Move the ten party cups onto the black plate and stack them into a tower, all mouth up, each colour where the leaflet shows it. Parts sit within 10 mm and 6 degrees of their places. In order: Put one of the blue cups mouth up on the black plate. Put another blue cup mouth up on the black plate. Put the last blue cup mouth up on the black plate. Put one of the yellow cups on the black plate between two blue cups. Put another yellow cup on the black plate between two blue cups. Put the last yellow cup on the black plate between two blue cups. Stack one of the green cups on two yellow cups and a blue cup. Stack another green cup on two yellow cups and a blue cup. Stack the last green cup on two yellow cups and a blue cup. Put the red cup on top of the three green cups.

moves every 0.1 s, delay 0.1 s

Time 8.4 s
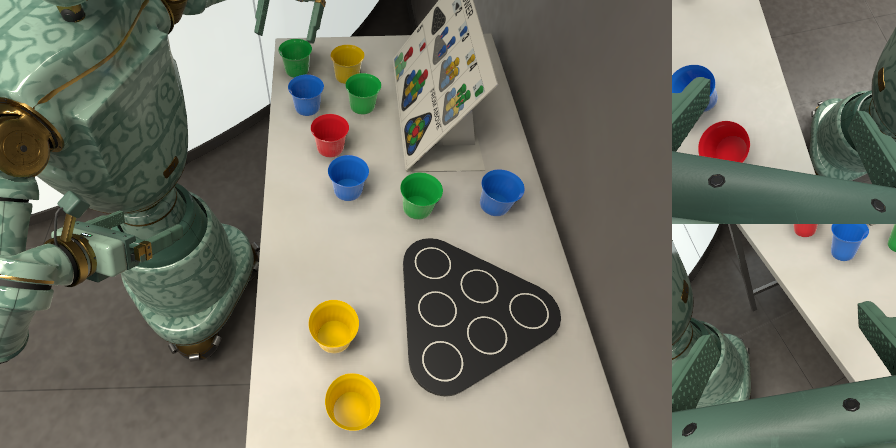C556 R425660356540553575592481465110e359688319 L474652464478565427409512539110e461665552

hold
R499497500e495494498 L499497500
R499492501e486482496 L499492500e497489503
R498485501e480470494 L498485501e495480504
R498478501500500499500e480463494 L498478501500500499500e495474504
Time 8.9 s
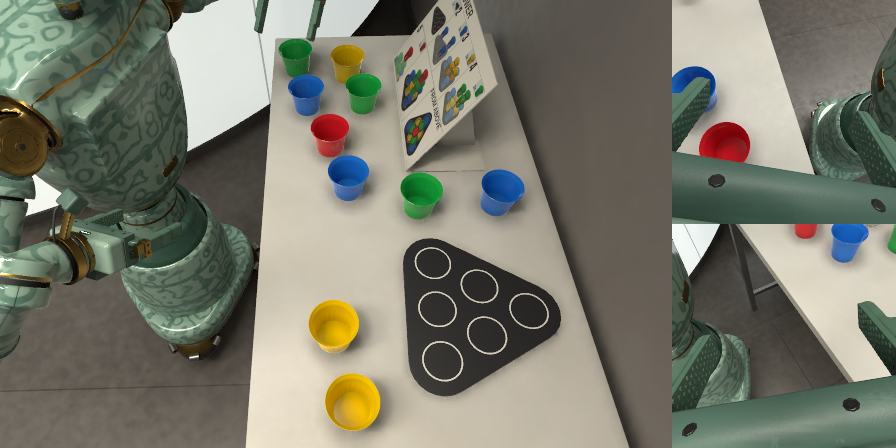C556 R425658356540553575592481465110e356685318 L474650464477565427409512539110e461663552

R498473500e484460494 L498473501e497473501
R500475499e487463496 L500475500e497475500
R500479500e489468498 L500478500e496477500
R500480501e491470499 L500480500e496477501
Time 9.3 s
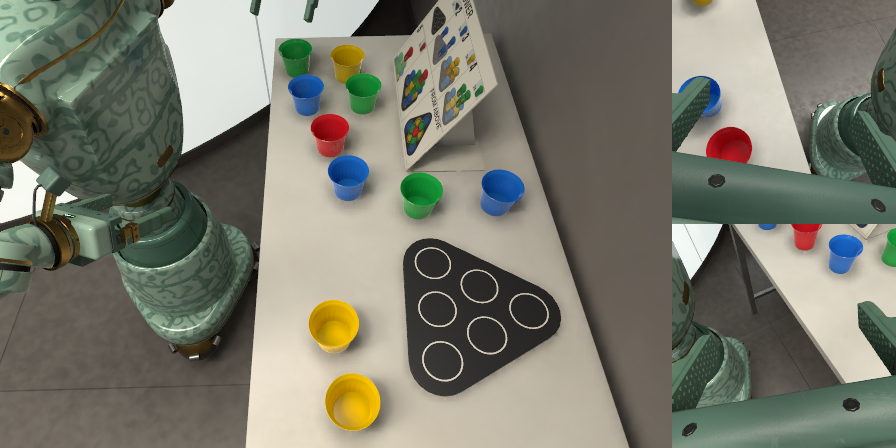C556 R425648356540553575592480465110e349669315 L473640464478565427409512539110e459652552

R499479500e492470499 L499478500e496477501
R499480500e493472500 L499480500e496479501
R500480500e493472500 L500480500e496478500
R500479500e493469499 L500479500e496477500
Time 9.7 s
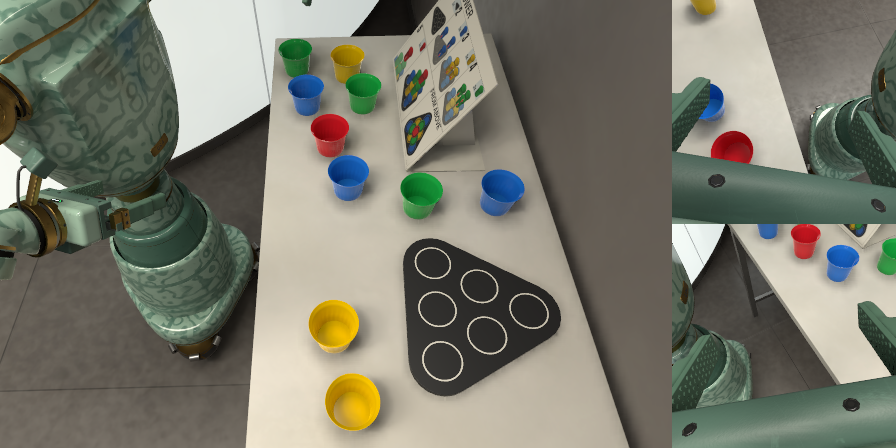C556 R425640356540553575592481465110e346657315 L473631464478565427409512539110e458642552

R500479500e493469499 L500479500e497477500
R500480500e494471499 L500480500e497478500
R500481500e495472500 L500481500e497479500
R500480500e494470500 L501480500e497477500
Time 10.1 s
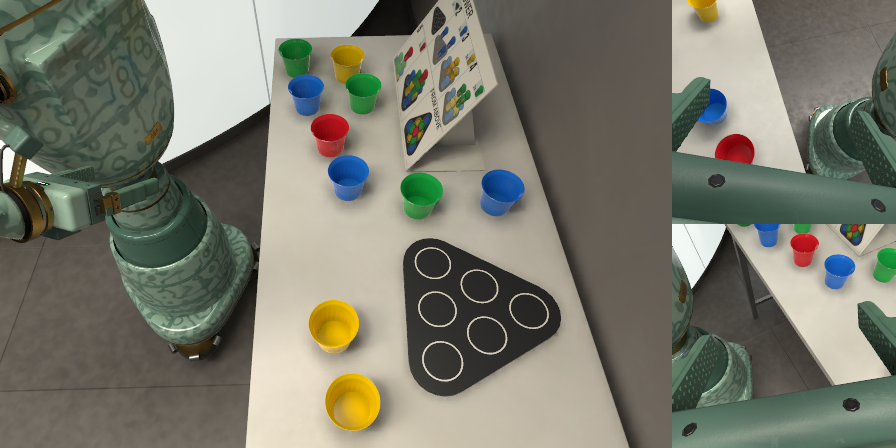C556 R425631356540553575592480465110e343644315 L473623464478565427409512539110e457633552

R500482500e493470500 L501482500e496477501
R500487500500500501500e493473500 L500488500e496482502
Re495483500 L500495500500500501500e497491503
hold
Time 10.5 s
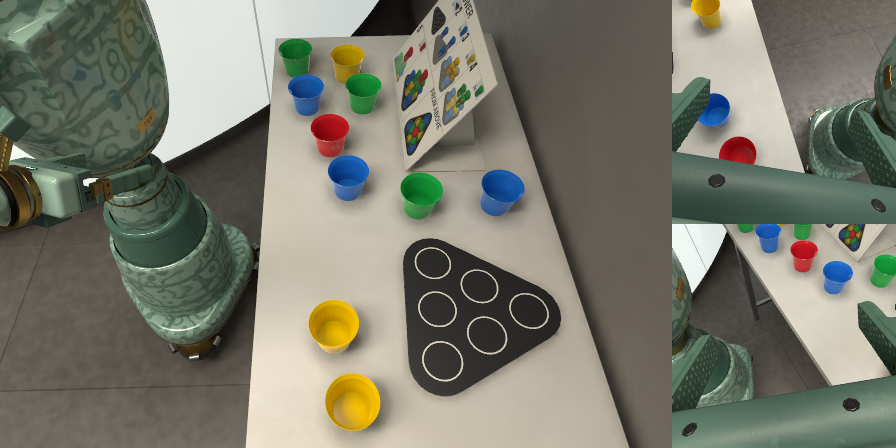C556 R425625356540553575592481465110e340632315 L474617464478565427409512539110e455624553

hold
R500499500
hold
hold
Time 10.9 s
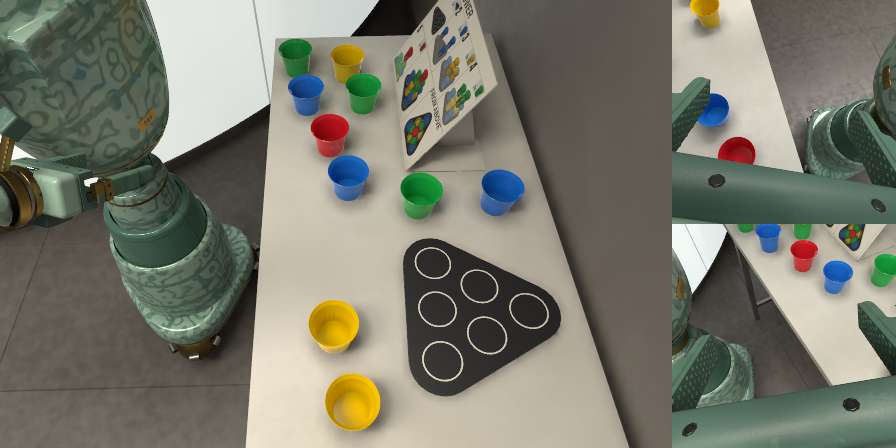C556 R425625356540553575592481465110e340631315 L474617464477565427409511539110e455624553

B502501503
B505504507
B510506512
B514509517
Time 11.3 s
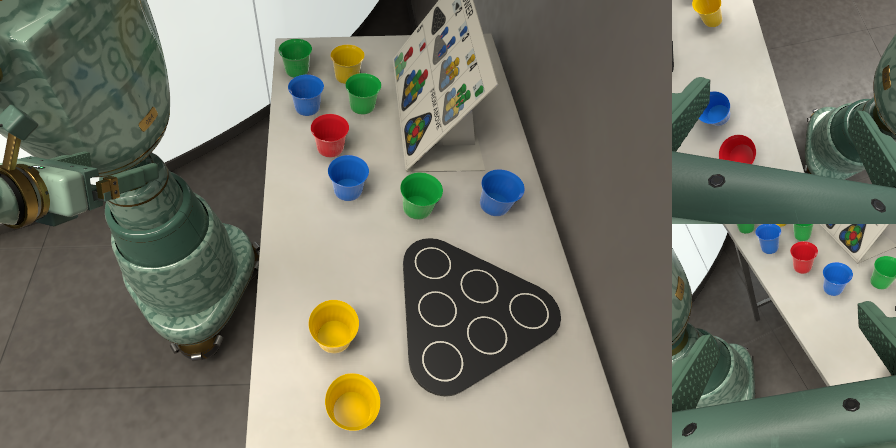C556 R428625357539553575592481466110e342631315 L475617465478565427408512538110e455624554

B517511523
B520514527
B523516531
B526518534
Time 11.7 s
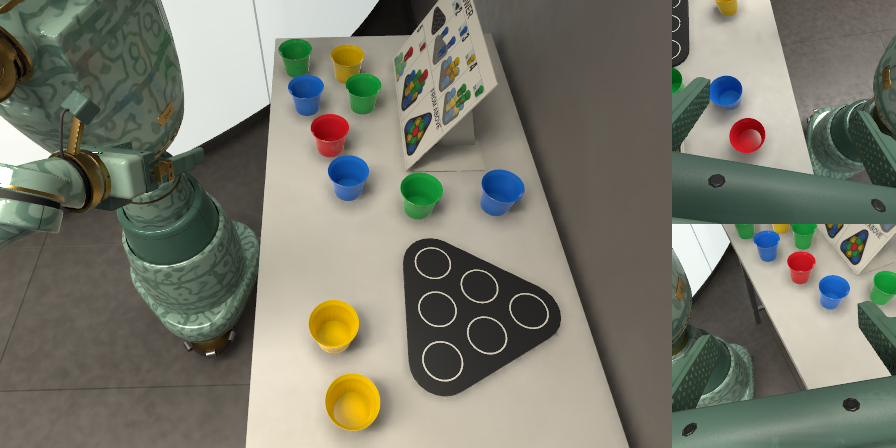C556 R443625364534553578594481472110e358631316 L482617475483565426406512531110e456624561

B528519537
B530520539
B531521540
B532522541
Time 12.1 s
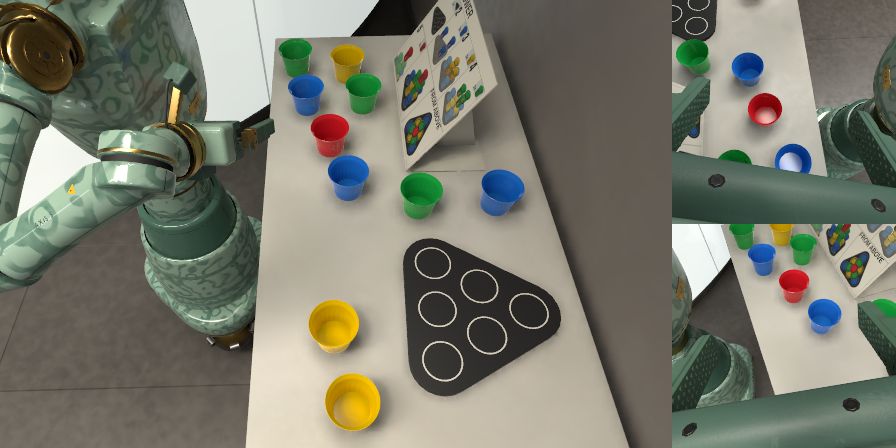C556 R466625376525553581597481483110e386631319 L493617492492565424403512521110e458624574

B531522541
B531522541
B530521539
B528519537
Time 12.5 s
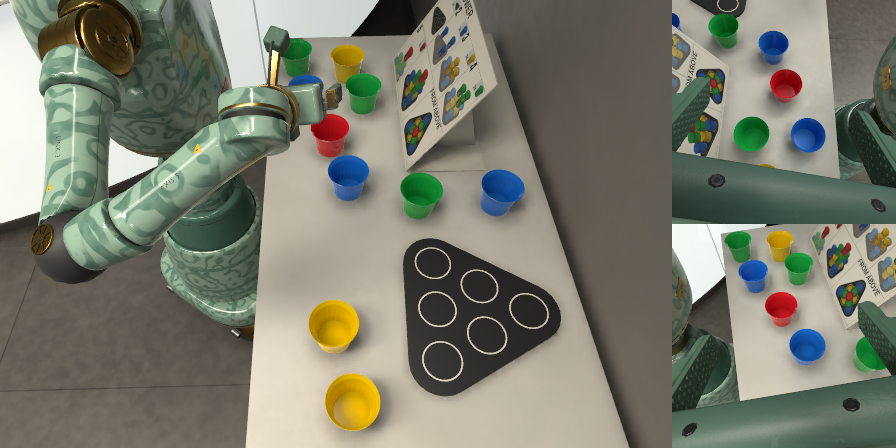C556 R489625393515553583598481494110e417631327 L503617511501565424401511509110e458624588

B526517534
B524516531
B521514527
B517512523
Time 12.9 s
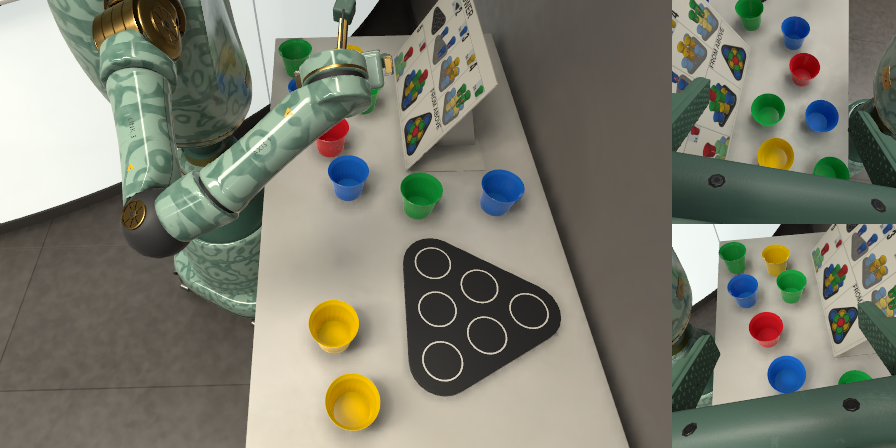C556 R506625409507553584598481504110e442631336 L509617527508565424401511500110e456624600

B514509518
B510507513
B506504507
hold
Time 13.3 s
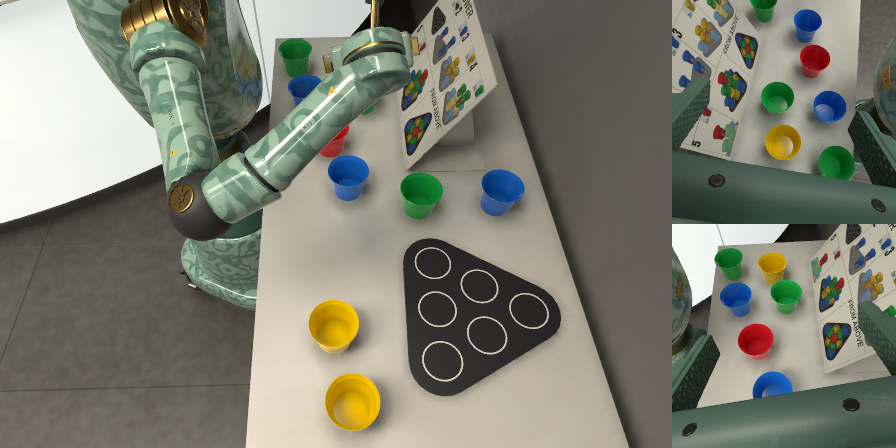C556 R515625417503553584598481508110e455631342 L511617536511565425401511495110e455624607

hold
hold
hold
hold
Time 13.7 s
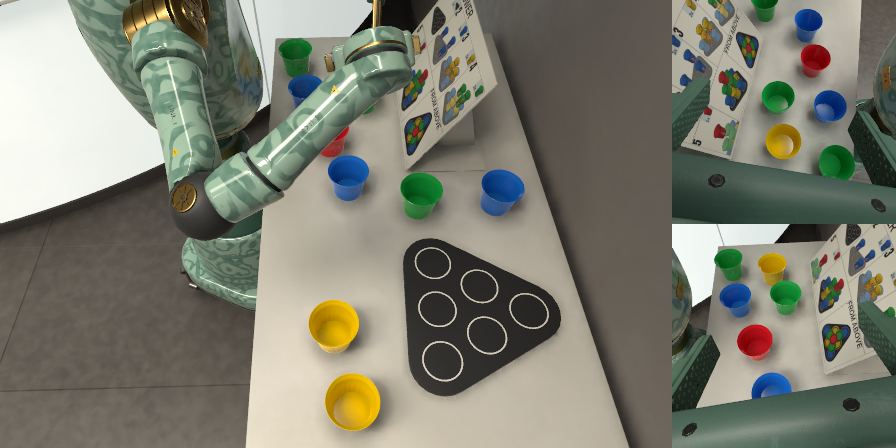C556 R515625417503553585598481508110e456631343 L511617536512565425401512495110e455624608

R504500499500504501500
R510501497500509501500
R520507496500513502500
R531515497501515502500
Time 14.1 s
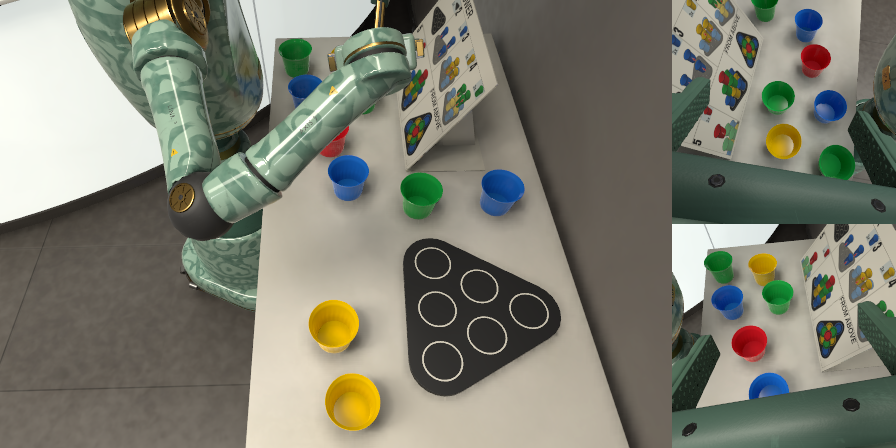C556 R518626417509553584598482500110e455631343 L511617536512565425401512495110e455624608

R541524497501516502500
R545529496501516502500
R546532496500516503500
R545533497500516502500
